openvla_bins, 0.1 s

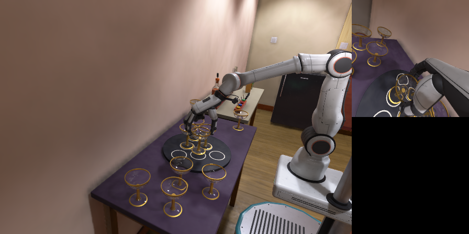R 127 73 1084, -4 91 41, -100 -3 -5, 88, tips 21 11 177, 34 121 178, 9 120 178, -14 61 80, -31 59 73. Base. Camera 674, 5 -91 -42

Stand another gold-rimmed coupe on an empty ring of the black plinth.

128 132 130 128 128 128 137 128 128 128 128 128 128 128 128 128 128 128 128 128 128 128 128 128 128
